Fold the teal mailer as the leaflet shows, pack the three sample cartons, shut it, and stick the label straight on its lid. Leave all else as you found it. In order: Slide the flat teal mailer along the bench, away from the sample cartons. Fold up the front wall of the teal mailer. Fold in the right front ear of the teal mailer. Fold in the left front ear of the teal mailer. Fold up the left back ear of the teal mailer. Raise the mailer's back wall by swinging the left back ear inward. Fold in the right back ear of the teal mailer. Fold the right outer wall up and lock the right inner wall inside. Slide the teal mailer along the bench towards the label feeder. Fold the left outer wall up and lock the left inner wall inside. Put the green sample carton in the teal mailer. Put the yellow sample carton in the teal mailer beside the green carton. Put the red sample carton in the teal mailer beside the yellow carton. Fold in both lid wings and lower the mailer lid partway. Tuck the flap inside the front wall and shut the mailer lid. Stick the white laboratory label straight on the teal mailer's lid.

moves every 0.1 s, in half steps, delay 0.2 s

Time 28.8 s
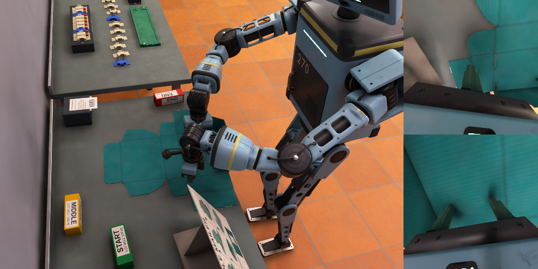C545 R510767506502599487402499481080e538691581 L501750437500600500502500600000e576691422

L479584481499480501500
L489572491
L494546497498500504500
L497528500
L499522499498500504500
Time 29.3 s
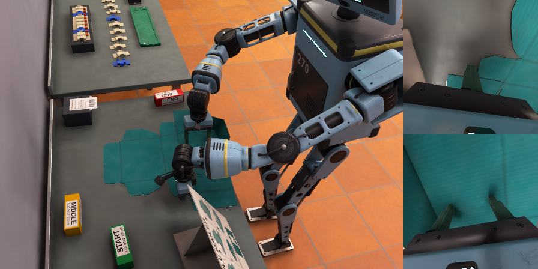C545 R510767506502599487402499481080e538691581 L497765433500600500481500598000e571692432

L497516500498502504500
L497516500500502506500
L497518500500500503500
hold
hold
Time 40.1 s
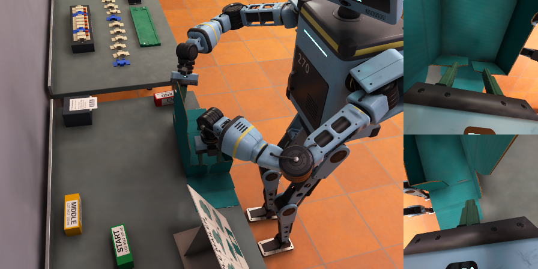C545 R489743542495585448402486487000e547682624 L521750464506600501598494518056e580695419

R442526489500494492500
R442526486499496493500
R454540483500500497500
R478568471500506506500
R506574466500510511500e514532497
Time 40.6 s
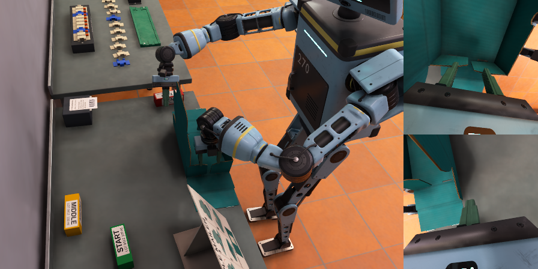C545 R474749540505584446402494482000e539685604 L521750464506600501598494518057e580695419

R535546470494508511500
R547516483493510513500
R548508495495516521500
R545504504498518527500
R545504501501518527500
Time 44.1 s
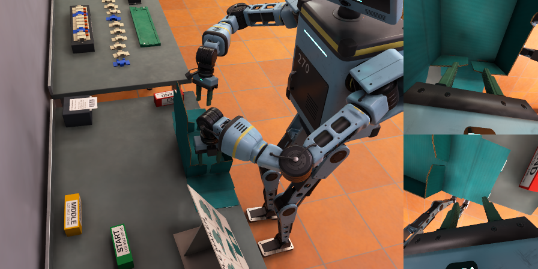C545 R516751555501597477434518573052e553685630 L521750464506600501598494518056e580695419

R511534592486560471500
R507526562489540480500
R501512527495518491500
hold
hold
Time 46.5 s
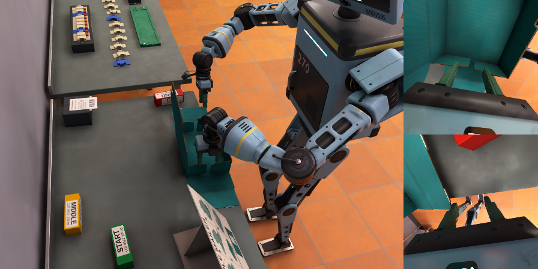C545 R517769571507595471479530593060e563687639 L519750463498600500598502521057e582695417

R501422455527498505505
R494426445527500505500
R487432435524500505500
R485442418516500502500
R484456408
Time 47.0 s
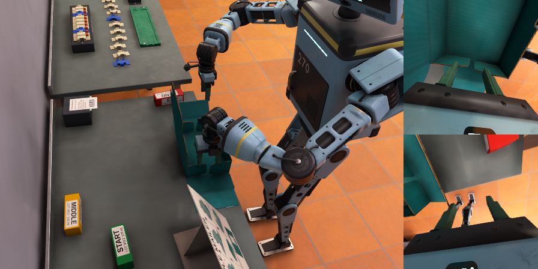C545 R517747562501600495478505597070e551682630 L519750463498600500598502522057e582695417

R481468402
R477480400e455500413
R475494402e461500410
R472506407
R473520420
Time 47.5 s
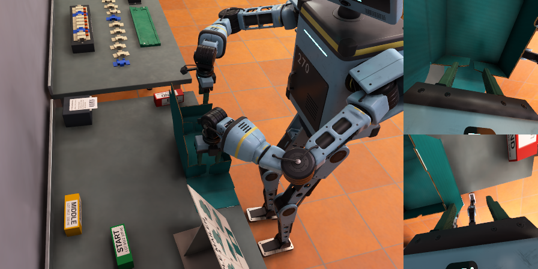C545 R513737538501600500478500598070e539682607 L519750463498600500598502522057e582695417

R475530433
R481544446
R488554456500500503500
R492562469498500510500
R493560479497500520483
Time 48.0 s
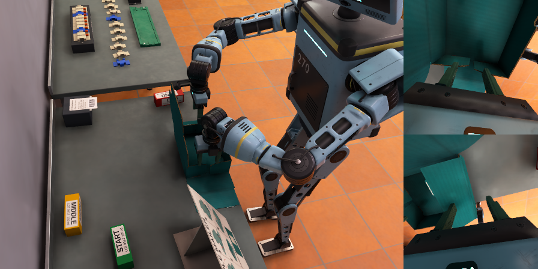C545 R508742520501600500478500598070e537685592 L519750463498600500598502522057e581695417

R492558491494502534500
R489552500491502542461
R485544517491500545500e517522544
R485544519491500542500
R493544513492500535497 L504528496
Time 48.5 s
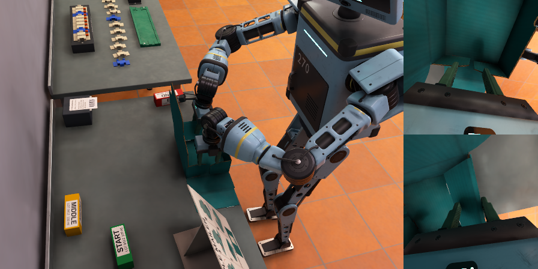C545 R506756516478597496479499598041e540692592 L519750463498600500598502522058e581695417

R494532508495500527500
R494528517498502513500
R494522522503502503472
R494516522
R494514520
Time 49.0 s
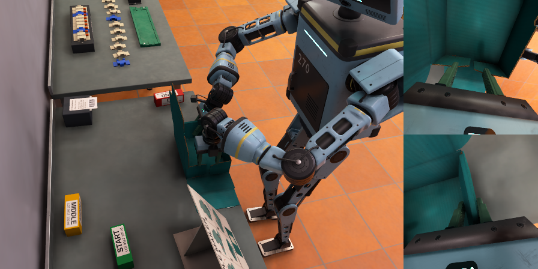C545 R505762518451586486477503597026e544698600 L519750463498600500598502522057e582695417

R494514517509502497500
hold
hold
hold
hold
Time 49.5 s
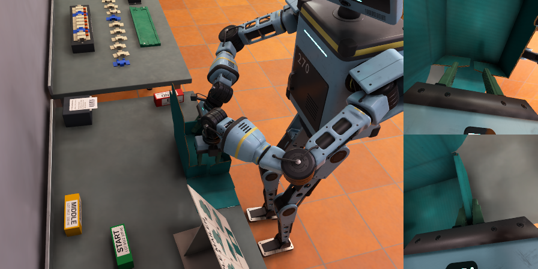C545 R505762520450586488477501597009e544697600 L519750463498600500598502522057e581696417

R497522506502502496508
R497530506
R497534506
R497534506501504499500
R497534506
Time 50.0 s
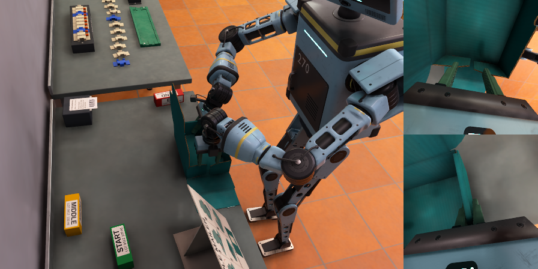C545 R505764520451587488477500597010e545698600 L519750463498600500598502522057e582696417

R498534507
R497534506
R497534506
hold
hold
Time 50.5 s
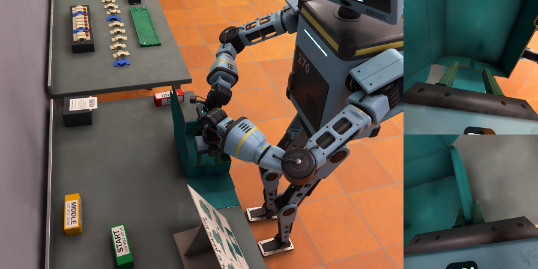C545 R505765520452587489477500597010e545698599 L519750463498600500598502522057e581695417

hold
hold
L503488492
R497530506500502503490 L506454480
R496514501 L507440452
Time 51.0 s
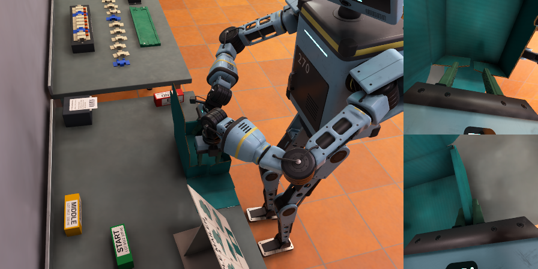C545 R505765520452587489477500597010e545699599 L520750463498600500598502522058e581696417

R496498498e497494497 L511452428500498500500e525468445
R496492498 L504474429501488499500
R496490498 L496488443503476497496
R500490500497500497500 L488502464509458495500
R498488504494500497500 L482510481510442493497
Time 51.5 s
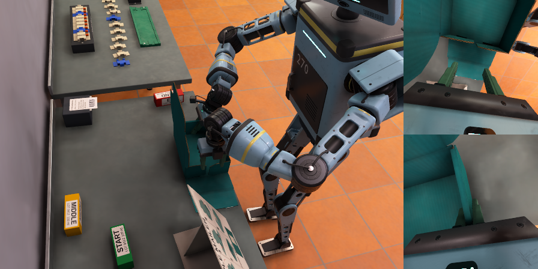C545 R504764519451586489478500598009e544698599 L522738449499600500596501528059e586690407

R486490514494500497500 L476516492511434492500
R473498526494500497500 L473518495511432492497
R460502536 L469518494510434493500
R452504540496500498500 L468518495510434493500
R447504546494500500500 L469520494511434492500
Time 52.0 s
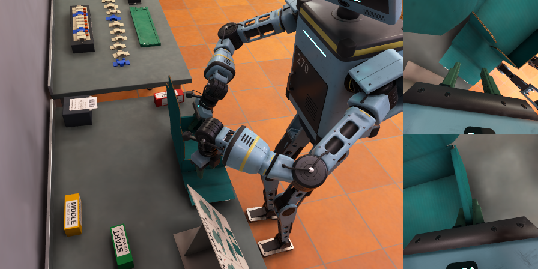C545 R500761523452587486478504597009e544696603 L516740444502599511566491574048e586691408

R442504550493500498500 L469520494511434492495
R441504548e498480521 L468518495510434493500
R441504548496500498500 L468516495510432493497
R445504547496500498500 L466518494510432493500e493502513
R448504544496500498500 L469518494510438493500
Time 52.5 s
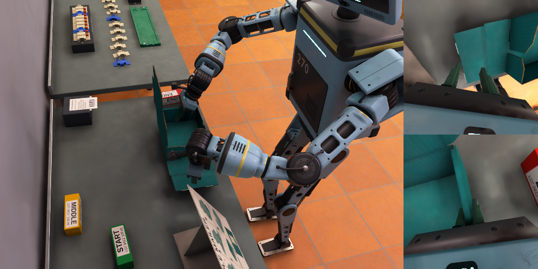C545 R484761535453587482478508597009e544691610 L507743442498598521510479597040e583694413

R455510537494500500500 L480510497507460496500
R464518529
R483520517
R494514506
R501508499499500499500
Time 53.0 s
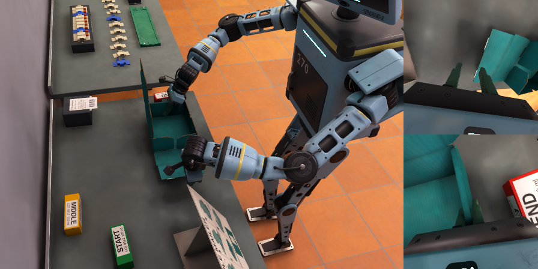C545 R472763545454586480478511597009e544690612 L501746441493596526474473593040e581694416

hold
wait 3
R501502501
R504502502
R506502503 L500502500
R504502502
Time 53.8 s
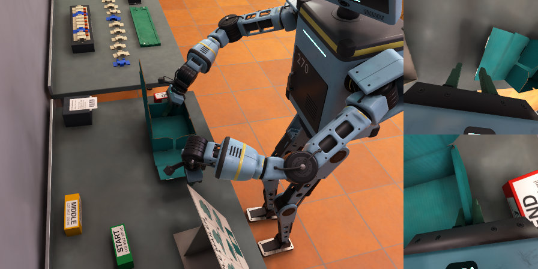C545 R472764545454586479478511597009e544690611 L502746441493596526474473593040e581694416

hold
hold
L490532498497502500500
L482562498497504500500
L486574503
L493562504
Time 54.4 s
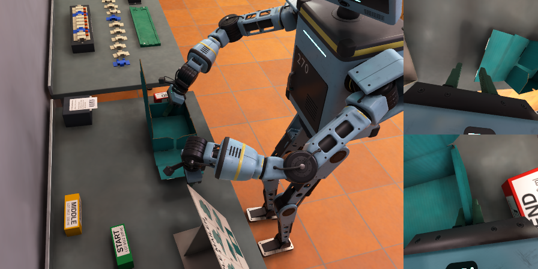C545 R472764546454586479478511597009e544690612 L501748441493597525475474593040e581695417

L497530514497500500500
L495492521494500500500
L495462521489500497500
L498454513485500495506
R502502496501500501500 L497454514483500497500
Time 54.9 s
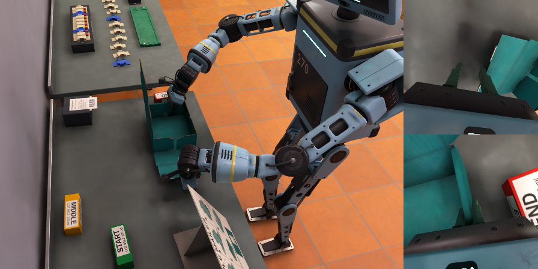C545 R472764546454587479478511597009e544690612 L498759444494597523476476594040e577696424

R503500494504498502500 L498460518486500497513
R502500493504498502500 L495458527485500495500
R503498492504498502500 L492456532483500497516
R502500493504498502500 L489458541482500495500
R503498492504498502500 L489464546485500495500
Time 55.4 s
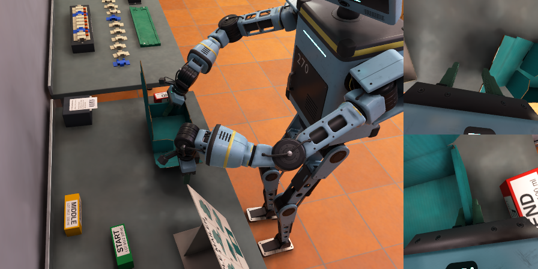C545 R472765546453587483478507597009e544690611 L497747447498600508475491596055e574691426

R503498494504498502500 L486472561
R503498494504498502500 L481480573501500501500
L480484583
R500498494 L478484584
L478494584501500504500
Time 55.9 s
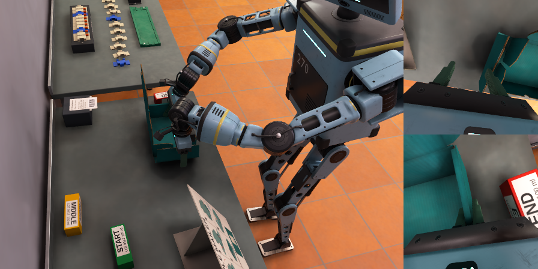C545 R472765546452587489478500598009e543690609 L494738461500600499475501597070e566686438

L478504579501500507500
L483518569503500511500
L486530558503500514500e502508528
L488544545504500516500
L489552538504500516500
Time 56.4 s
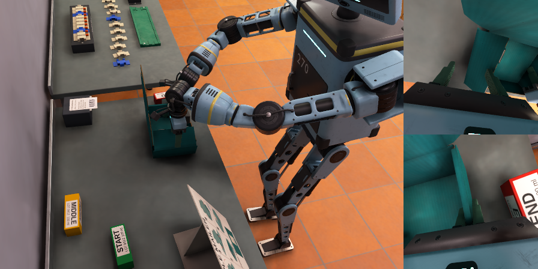C545 R472765545452587490478500598009e543690608 L488738483496600501476498597071e562682455

L492558527501498518500
L491558517497500520482
L493554504490500518500
L493548496485498519460
L495542480484498527472
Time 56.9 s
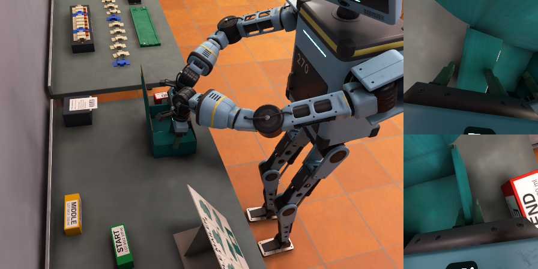C545 R472765545452587489477500597009e543690608 L485751492480598502476494597070e565689458

L498540477487498532500
L500540486491500531500
L500534492495500524500
L503520489497500514500
L505514485498498504490
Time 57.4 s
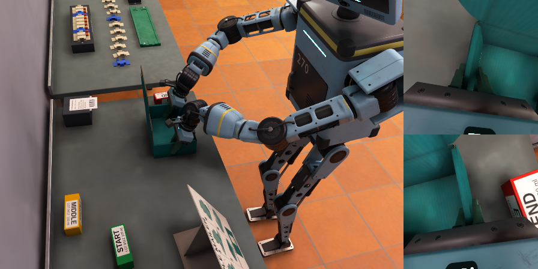C545 R473765545453587489477500597009e543690608 L484762488457590489476500597029e571699453

L506510483497498497490
L503508486496498496490
L503506489494498497490
L502508490494500497490
L502508490493500496490
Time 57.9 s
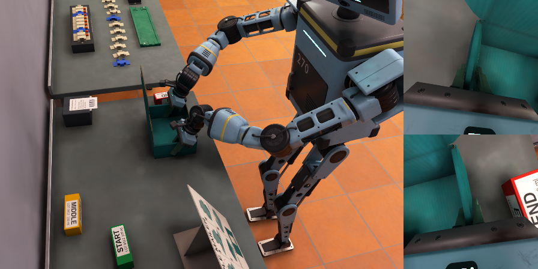C545 R473765545453588489477500597009e543690608 L484762487450586490476497597023e573701449

L502508493493500496491
L502508493494498497492
L500508494494498497493
L501508499497500497495
L501508499499500499495
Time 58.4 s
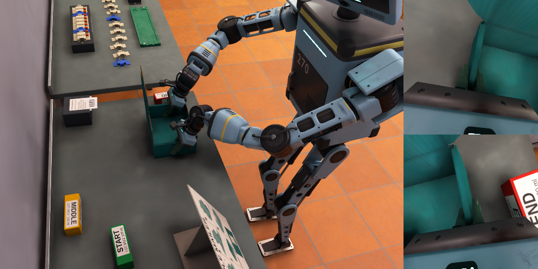C545 R473765545453588489477499597009e543690608 L484762486450586489476498597010e573701449

L501508499500500497497
L501512499
L501520499
L501526499
L501534499
L501542499
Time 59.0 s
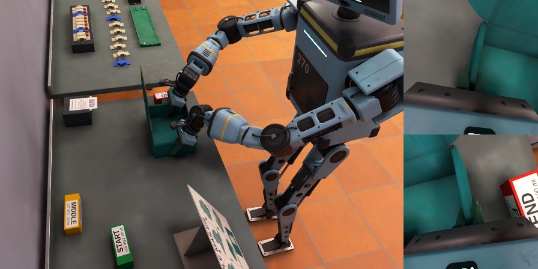C545 R473765546453588490477499597009e543690608 L484762486451586488476500597009e573701449

L501544499499498499508
L501546499
L502544496500498497500
L497530497
hold
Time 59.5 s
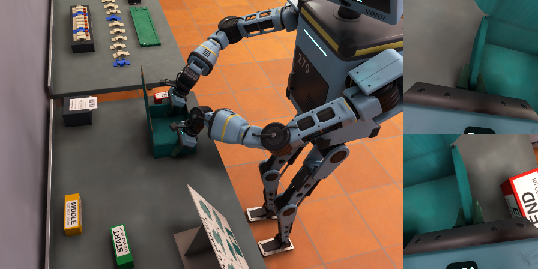C545 R473765546453588490478500597009e543690608 L484765486452587488476500597010e573701451

hold
R490496493498496504515 L499510501500498503514e499498496
R486488491498496504527 L498488504500500503526
R489460494e493476510 L498454507
R496426498499500501511 L497420503498500504511
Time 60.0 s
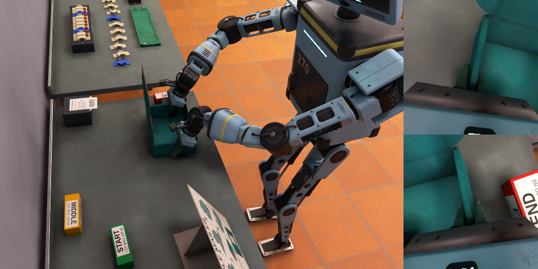C545 R472764545452587489477499597022e543690608 L485765487453588489476500597022e572701450

R500406500500500494500 L499402501500500494500
R510414504503498483508 L504412493502500487507
R535430525508490479500 L518436461502498490500
R567454550509484478507 L536468419502498496507
R588476563509480478500e528468570 L546494398e539508396
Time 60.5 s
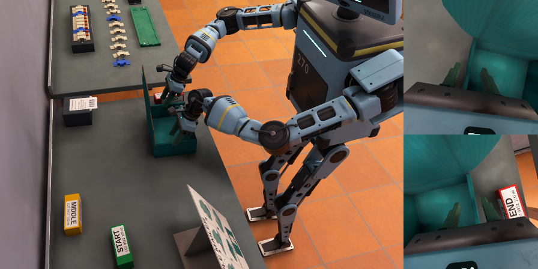C545 R474742546460591489474500596048e540678614 L486742484457589489476500597048e569694442

R596488563510480476507e532470569 L546502392500500500507e546504398
R599502563510480476500 L545510393
R599514563510480476507 L545516393500500497507
R599516563510480476500 L545510393
R599518560510478476506 L546506395500500500507
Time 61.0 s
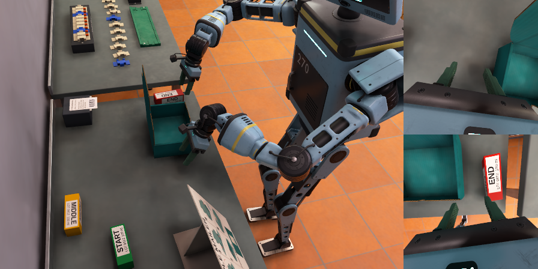C545 R496739561478597492458498591068e547673628 L497742459457590489476500597068e580696420

R599520560510478476500 L548504396e567486422
R592522559510482476500 L545502402
R557514537507490485500 L528500440
L510502479
hold
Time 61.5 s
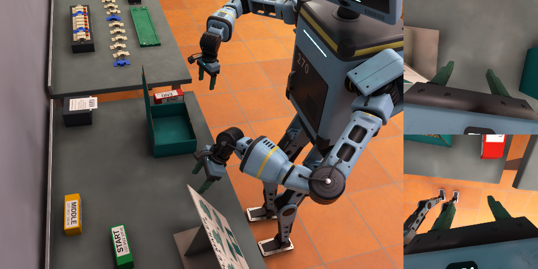C545 R520743577499600499442500582075e558670642 L510742432457590489476500597076e597694399

hold
hold
hold
hold
R500500500
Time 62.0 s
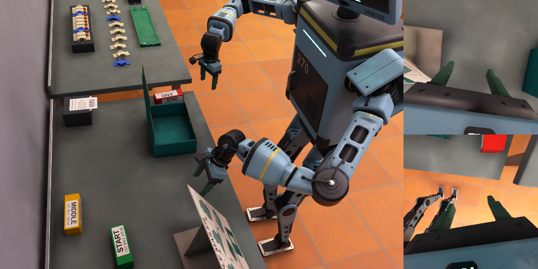C545 R521743578500600500442500581075e559670642 L510742432457590489476500597076e599693398

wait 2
Le496488496
Le490470490
Le486458486
Le486456486
L501502499e485456487
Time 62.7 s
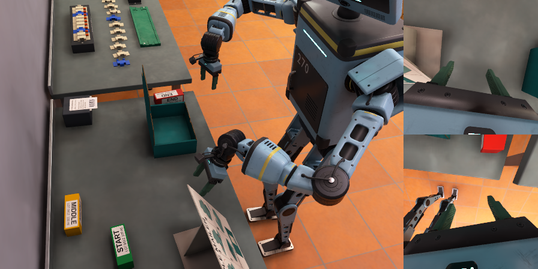C545 R521743578500600500442500582075e559670642 L510742432457590489476500597076e598690397

Le485456490
Le485456493
Le485456495
Le484456498
L501502499e484456501
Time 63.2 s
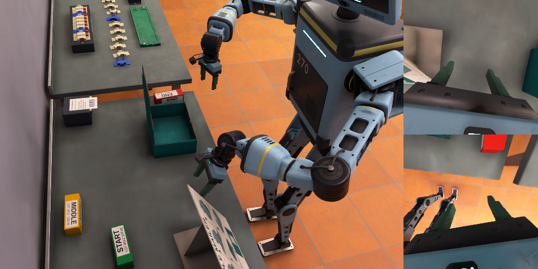C545 R521743578500600500442500582075e559670642 L510742432457590489476500597076e594678393

L501500499500500497500e483456502
Le482456504
Le483456505
L500500500e486464505
Le493480504
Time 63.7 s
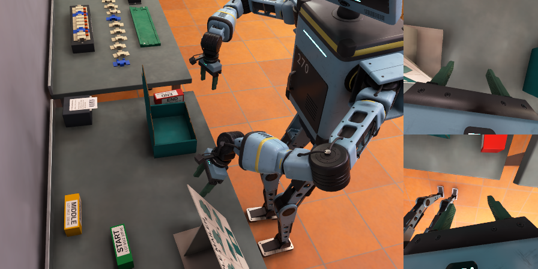C545 R521743578500600500442500582075e559670642 L510743432458590489476500597076e590667393

L501502499500500500500
hold
hold
hold
B502501499
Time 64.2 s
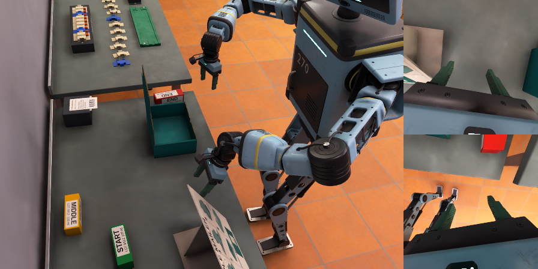C545 R521743578500600500442500582075e559670642 L510742432457590489476500597076e588662394

B510504494
B521508487
B533512480
B544515475
B552518470
